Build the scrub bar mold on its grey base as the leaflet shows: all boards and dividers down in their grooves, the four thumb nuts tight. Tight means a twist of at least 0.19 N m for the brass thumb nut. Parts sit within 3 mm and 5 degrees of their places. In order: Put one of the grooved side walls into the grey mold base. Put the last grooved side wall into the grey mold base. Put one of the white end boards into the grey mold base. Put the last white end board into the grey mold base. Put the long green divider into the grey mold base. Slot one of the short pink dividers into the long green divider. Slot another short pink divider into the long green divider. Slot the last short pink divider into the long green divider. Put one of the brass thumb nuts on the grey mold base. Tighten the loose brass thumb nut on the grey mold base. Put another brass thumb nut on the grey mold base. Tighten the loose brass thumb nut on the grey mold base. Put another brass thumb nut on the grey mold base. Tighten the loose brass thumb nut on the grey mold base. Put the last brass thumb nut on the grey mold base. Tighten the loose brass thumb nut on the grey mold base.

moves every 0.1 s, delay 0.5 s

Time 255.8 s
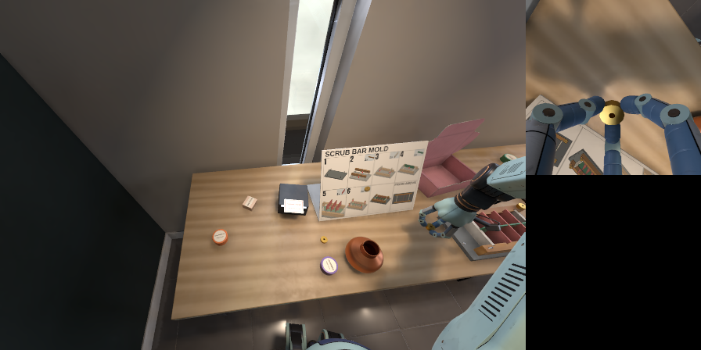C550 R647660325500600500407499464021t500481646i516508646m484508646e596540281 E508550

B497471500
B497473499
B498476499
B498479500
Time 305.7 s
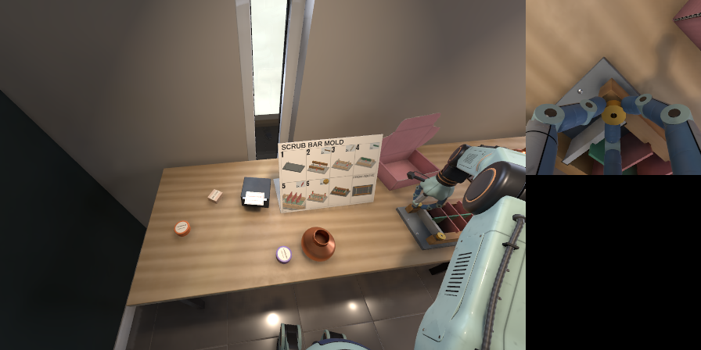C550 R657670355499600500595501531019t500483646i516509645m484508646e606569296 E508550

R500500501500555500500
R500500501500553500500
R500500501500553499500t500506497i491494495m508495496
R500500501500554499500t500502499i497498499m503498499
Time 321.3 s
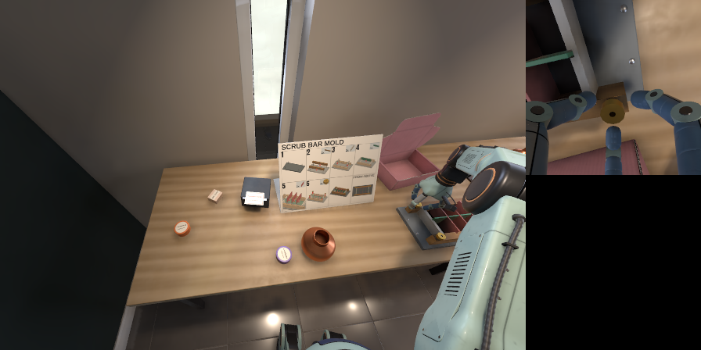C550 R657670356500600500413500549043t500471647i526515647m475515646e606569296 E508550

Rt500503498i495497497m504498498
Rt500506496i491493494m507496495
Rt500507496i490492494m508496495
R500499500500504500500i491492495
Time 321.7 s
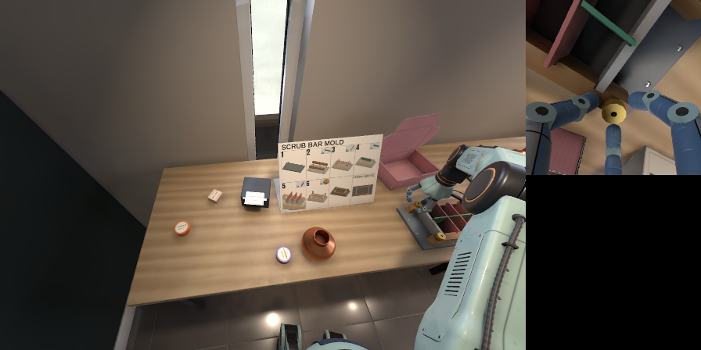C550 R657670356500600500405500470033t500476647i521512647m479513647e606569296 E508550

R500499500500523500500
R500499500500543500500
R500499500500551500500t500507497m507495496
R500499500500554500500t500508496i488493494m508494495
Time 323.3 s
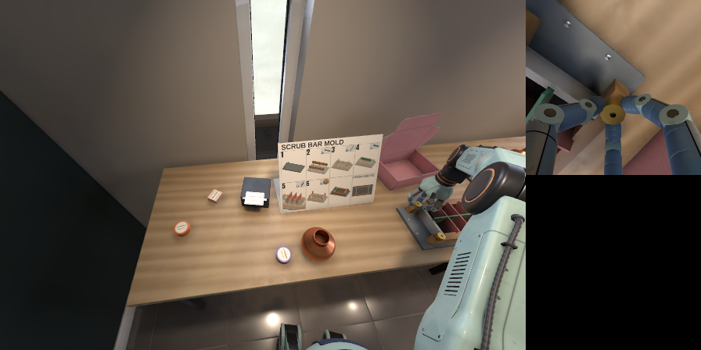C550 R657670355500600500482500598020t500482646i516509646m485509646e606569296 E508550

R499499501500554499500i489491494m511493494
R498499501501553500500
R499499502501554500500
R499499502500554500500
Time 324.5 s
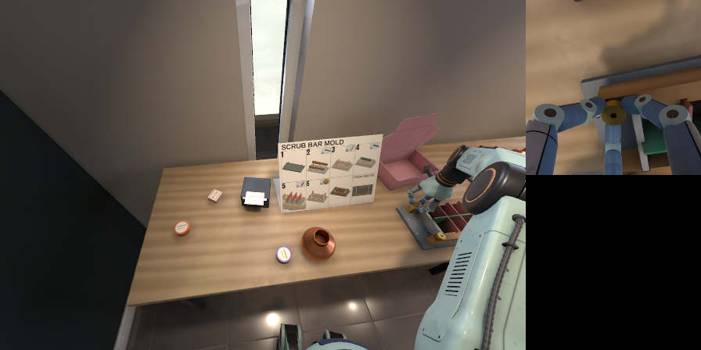C550 R657670355500600500575500434020t500482646i515509646m484509646e606569296 E508550

R500500501500508500500t500497500i502502500m497501500
R500500500500467500500t500495500i503503500m495502500
R500500500500449500500t500490500i509505499m490506500
R500500501500446500500i510504499m493504500
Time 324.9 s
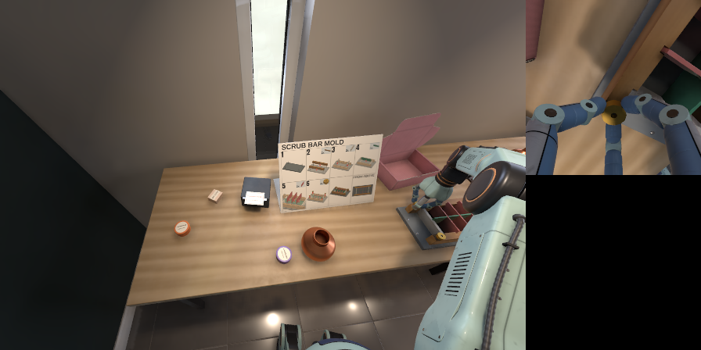C550 R657670355500600500503500400020t500483646i516509647m485509646e606569296 E508550

R500501500500447500500i506502500
R500500500500446500500i501501500
R500500500500446500500t500499501m499501501
R500500500500446500500i499499500
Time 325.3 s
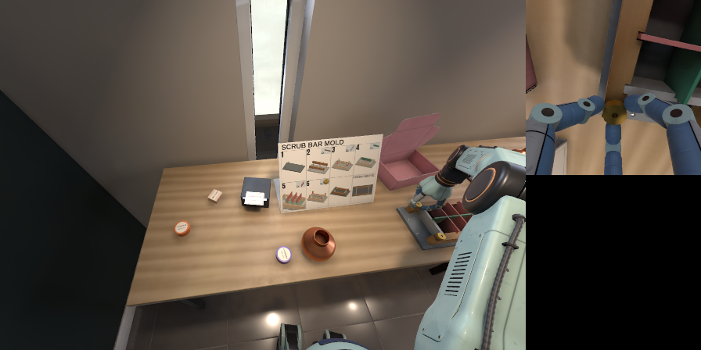C550 R657670355500600500488500401027t500479646i518513647m482510646e606569296 E508550

R500500500500447501500
R500500500500447501500
R500500500500447500500
R500500500500446500500
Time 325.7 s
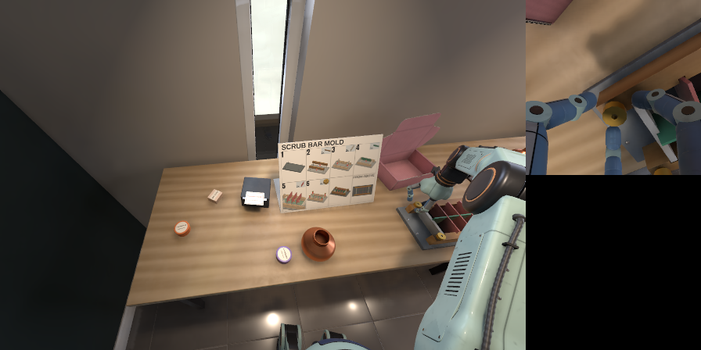C550 R657670355500600500565500424043t500471646i526515646m475514646e606569296 E508550

R500500500500446500500
R500500500500446500500
R500500500500447500500
R500500500500446500500
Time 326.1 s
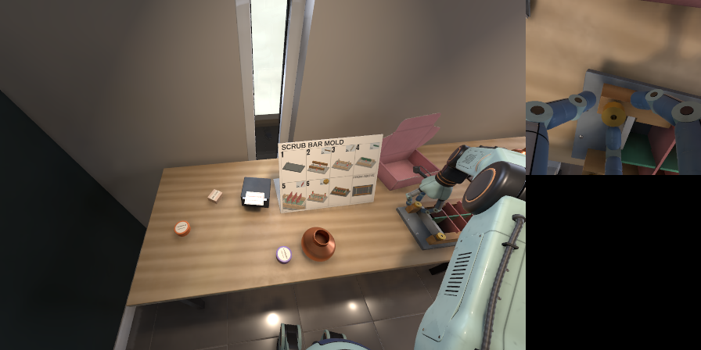C550 R657670356500600500600500495043t500470647i526515646m474515647e606569296 E508550

R500500500500447500500
R500500500499447500500
R500500500499445500500
R500500500500446500500
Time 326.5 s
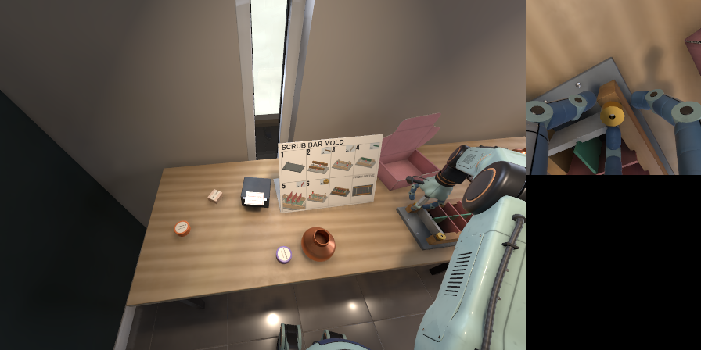C550 R657670355500600500571500570043t500470647i526514646m474515647e606569296 E508550

R500500500500447501500
R500500500500447500500
R500501500500446500500
R500500500500446500500
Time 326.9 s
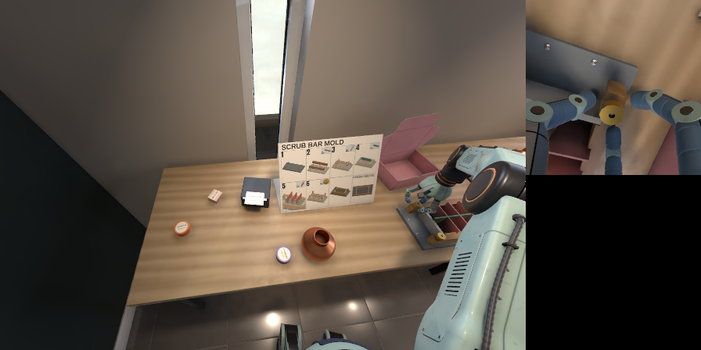C550 R657670355500600500497500600043t500470647i526514646m474515647e606569296 E508550

R500500500500447500500
R500500500500447500500t500507500i495498501m506496500
R500500500500446500500t500513500i490495501m511493500
R500500500500451500500t500513500i489494500m511493500
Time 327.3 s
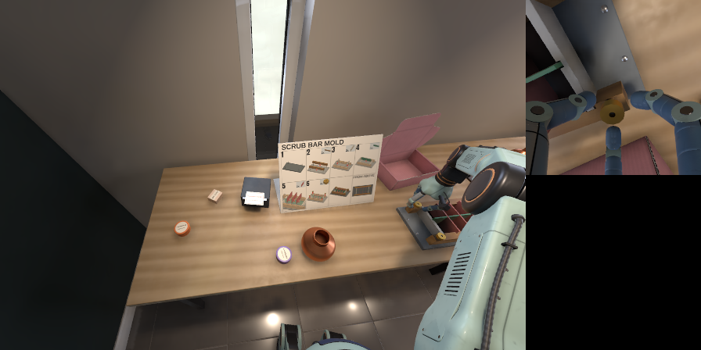C550 R657670355500600500425500566043t500470647i526514646m474515647e606569296 E508550

R500500500500468500500t500504499i494496499m506497499
Rt500504498i494496497m507497497
Rt500507496i491494494m512494493
R500500500500500500500
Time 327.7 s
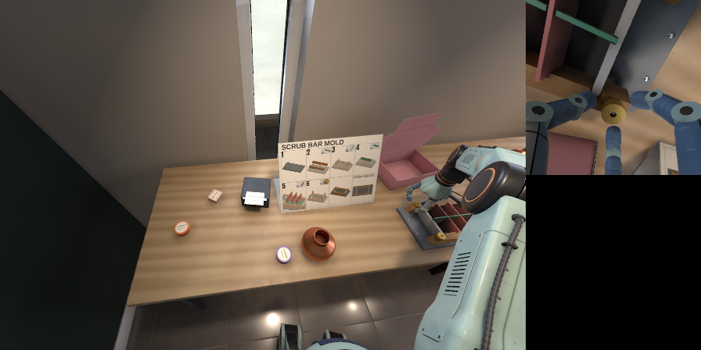C550 R657670355500600500401500489041t500472647i525514647m475514647e606569296 E508550

Ri492494496
R500499500500504500500t500508496i491493495m513493493
R500499500500522500500t500511495i487491493m516491491
R501499500500542500500
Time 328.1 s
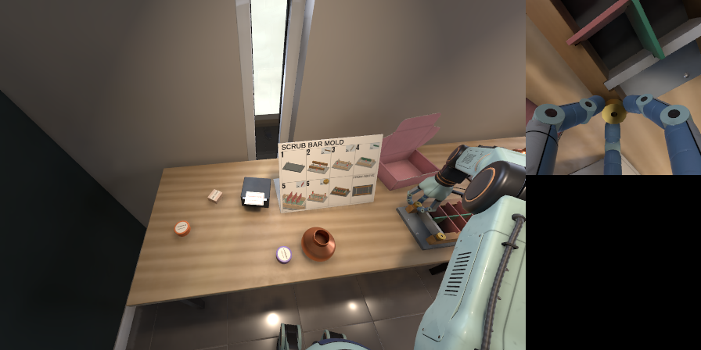C550 R657670355500600500417500444024t500481647i517510647m482510648e606569296 E508550

R501499500500551500500i485493492m514488491
R500500500500553500500t500512494i484492491m510490493
R500499500500553500500t500514493i482490490m513489492
R499499500499553500500t500516492i481489489m515489491
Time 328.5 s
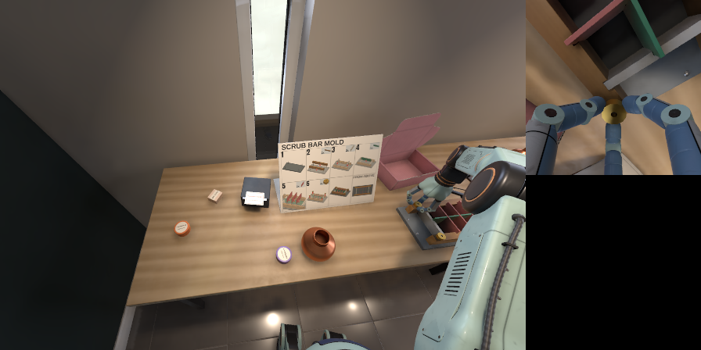C550 R657670355500600500413500450022t500482646i517509646m483511647e606569296 E508550

R499499500499553500500i481488488m516489490
R499499500500552500500
R499499500500553500500
R499499500500553500500
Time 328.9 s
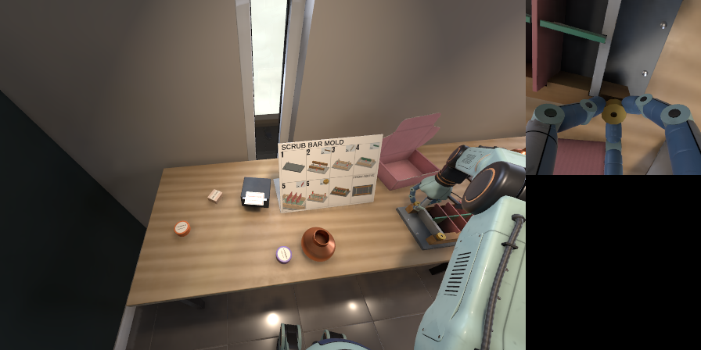C550 R657670356500600500403500524019t500482646i516510646m486508645e606569296 E508550

R499499500500553500500
R498499500500553500500
R498499500500553500500t500517491i482487488m516489490
R498499501500553500500
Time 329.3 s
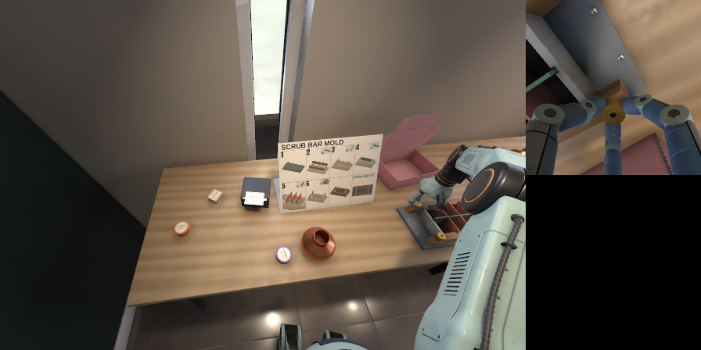C550 R657671355500600500450500587019t500482646i515509646m485508645e606569296 E508550

R498499501500552500500
R498499501501550500500
R498499501501532500500
Rt500516492i483486489
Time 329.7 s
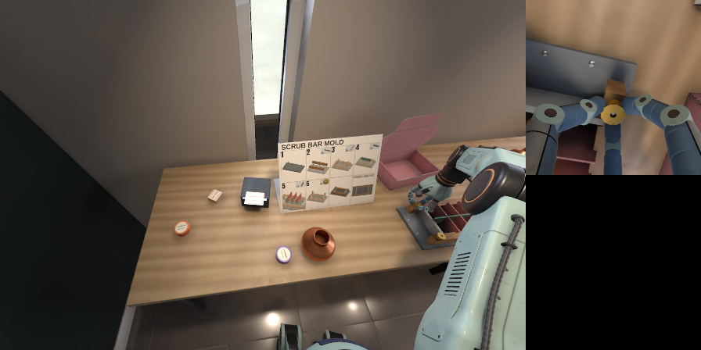C550 R657671355500600500528500596019t500482646i515509646m485508645e606569296 E508550

R498499502500501500500
hold
R498499502500501500500
R498499502500508500500
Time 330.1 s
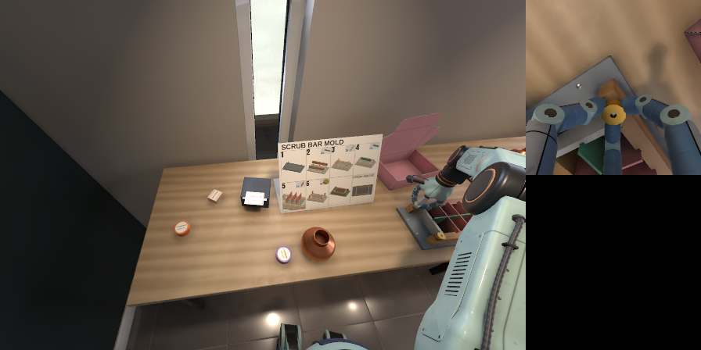C550 R657671355500600500585500552019t500483646i515509646m485508645e606569296 E508550

R498499502500515500500
R498499502501518500500
R498499502501519500500i483486488m515488491
R499499502500520500500
R499499502500519500500
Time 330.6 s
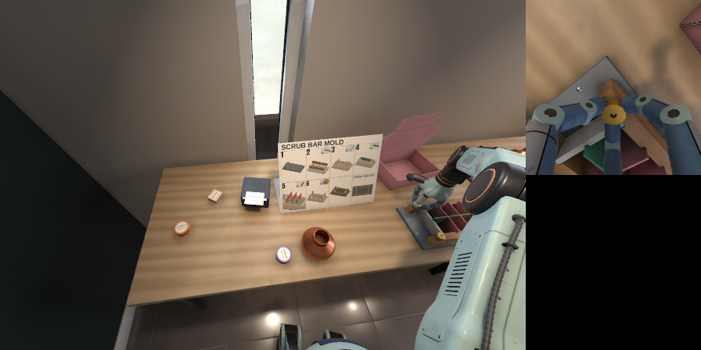C550 R657671355500600500588500548019t500483646i515509646m485508645e606569296 E508550

R498499502500519499500
R499499503500520499500
R499499503500520500500t501517491i480489488m514488491
R499499503501519500500
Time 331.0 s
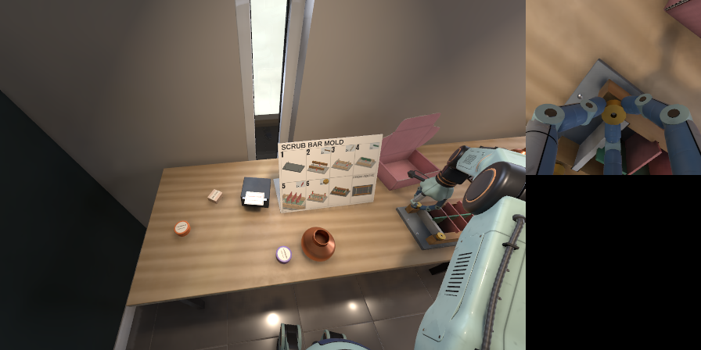C550 R657671355500600500597500523019t500483646i516509646m485508645e606569296 E508550

R499499503501519500500
R499499503500520500500
R500499503500520500500
R500499503501520500500
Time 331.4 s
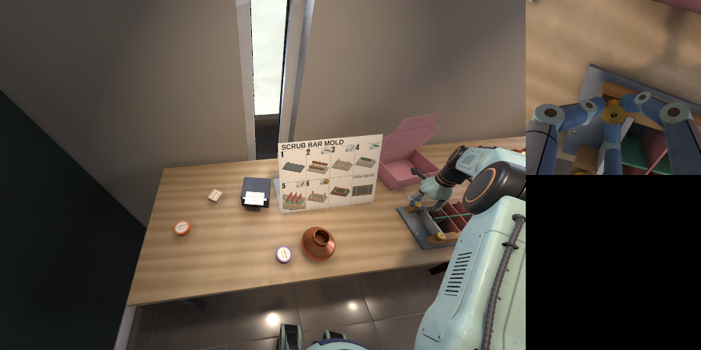C550 R657671355500600500600500493019t500483646i517507646m486508645e606569296 E508550

R500499502501520499500t501516492i479491488m513486491
R500499502500519499500
R500499502500514500500
R500499502501509500500t501517491i479493488m512483490
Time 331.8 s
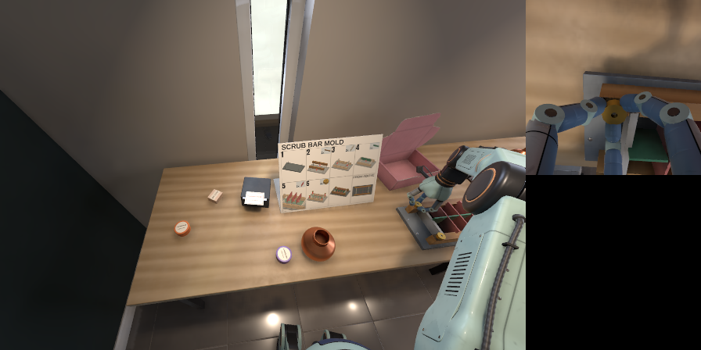C550 R657671355500600500594500465019t500483646i517507646m486508645e606569296 E508550

R500499501501507500500
R500499501500506500500
R500499501500506500500t501516492i479495489m513481490
R500499501500508500500
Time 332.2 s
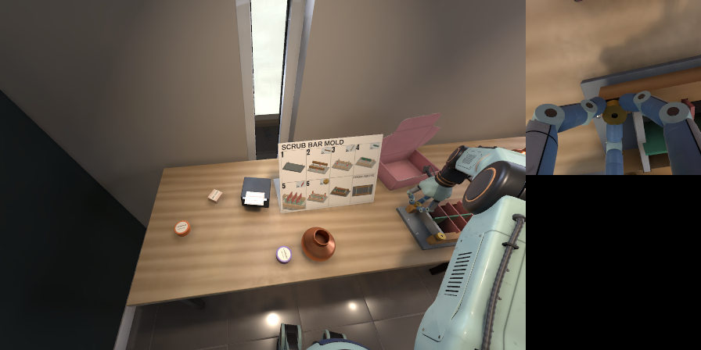C550 R657671355500600500579500439019t500483646i517506646m486509646e606569296 E508550

R500499500500513500500
R500499500500517500500t501515492m514480489
R499499500500519499500t501515492i478497489
R499499500501519499500t501515492m513478488
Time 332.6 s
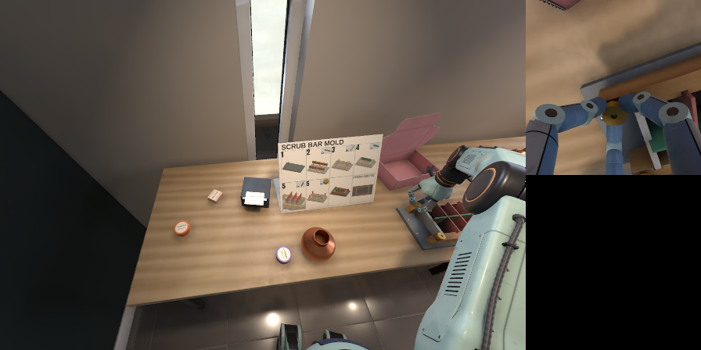C550 R657671355500600500572500430018t500484645i517505645m485510646e606569296 E508550

R499499500501515500500t501515492i477500490m512476488
R500499500500510500500t501515492i476502489
R500500500500497500500t501515492i475503489m511474487
Rt501515492i475504489
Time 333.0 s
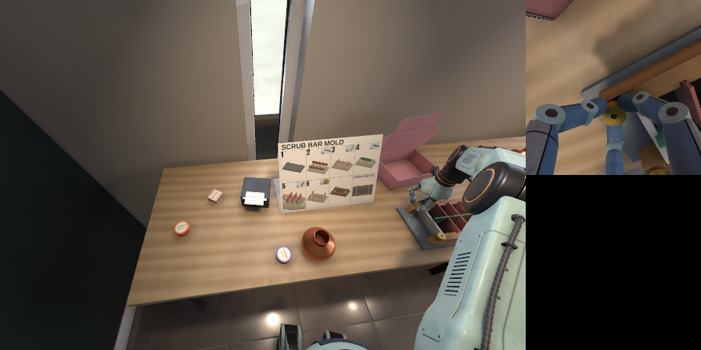C550 R657670355500600500558500418018t500484645i517504645m485511646e606569296 E508550

Rt501515492i475504489
Rt501515492i475504489
Rt501515492i475505489
Rt501509496i487498494m508486494
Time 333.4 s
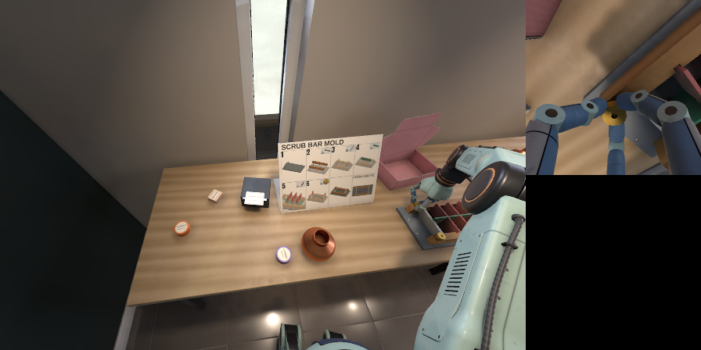C550 R657670355500600500539500408018t500484645i517502645m486512646e606569296 E508550

Rt500501500i499500500m501499500
Rt500498500i502501500m498501500
Rt500496500i503503500m496501500
Rt500490500i507507500m491503500
Rt500489501i508509501m490503500
Ri505508501m493502500
hold
Ri500503500
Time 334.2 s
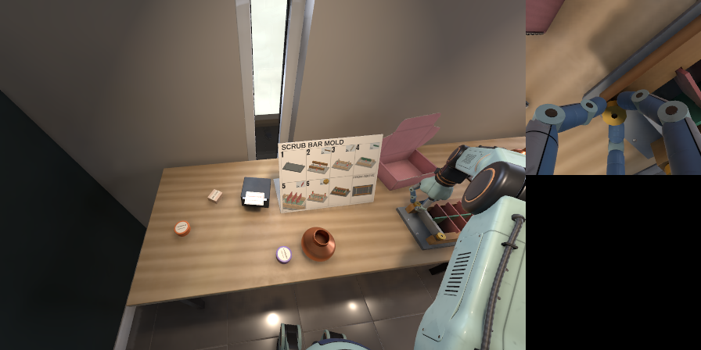C550 R657670355500600500545500411021t500483646i519503646m485513647e606569296 E508550

hold
Ri500502500
hold
hold
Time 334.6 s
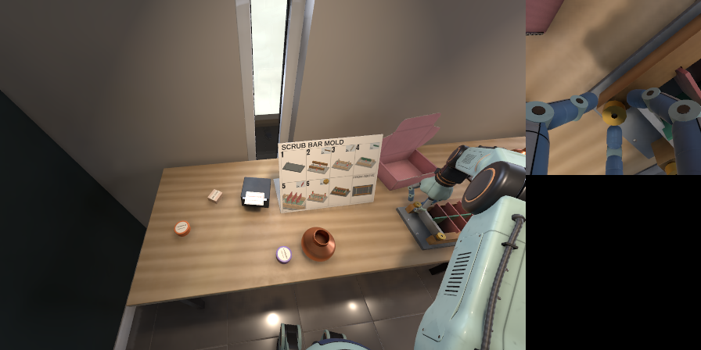C550 R657670355500600500544500410041t500472646i526512646m476515646e606569296 E508550

R500490500
R500477500t500494500i506504500m494503500
R500464500t500482500i516509500m484508500
R499456499t500471500i525514500m475514500
R500451499
R500452500
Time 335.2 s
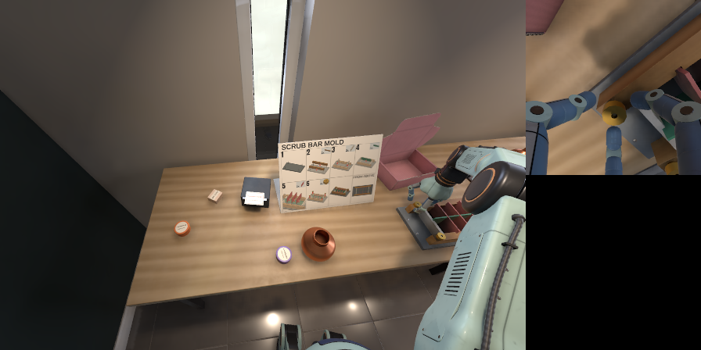C550 R657670355500600500544500410043t500471647i526515646m475515646e606569296 E508550

R500463500i505503500
R500473500m498501500
R500486500
hold
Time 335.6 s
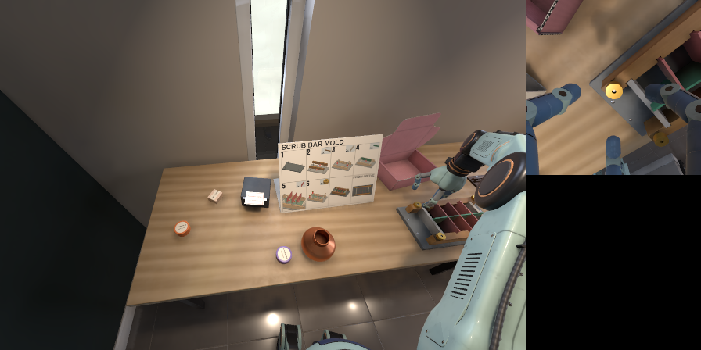C550 R657653355500600500544500410086t500448647i544525647m456525647e604561294 E508550

hold
R500501500
hold
hold
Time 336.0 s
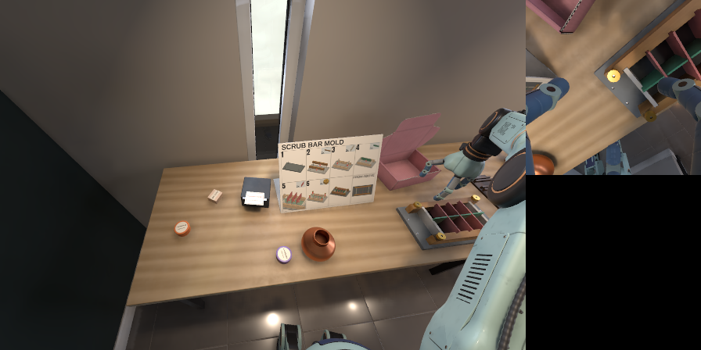C550 R657638355500600500544500410103t500441647i552530647m449530647e602555291 E508550

hold
hold
hold
hold
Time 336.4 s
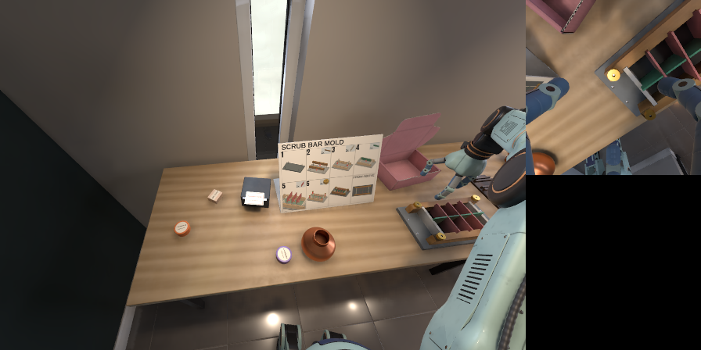C550 R657638355500600500544500410103t500440647i552530647m448530647e602554291 E508550

hold
hold
hold
hold
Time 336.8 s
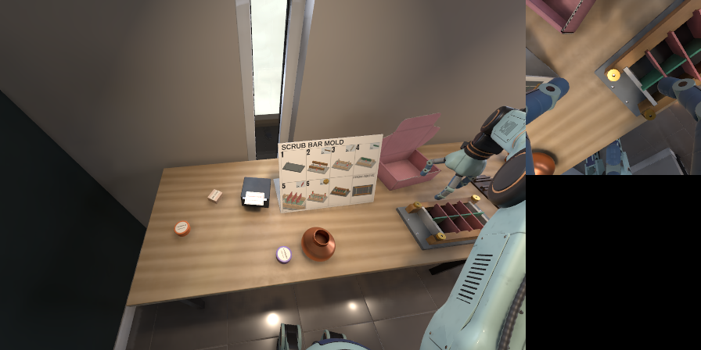C550 R657638355500600500544500410103t500440647i552530647m448530647e602554291 E508550

done
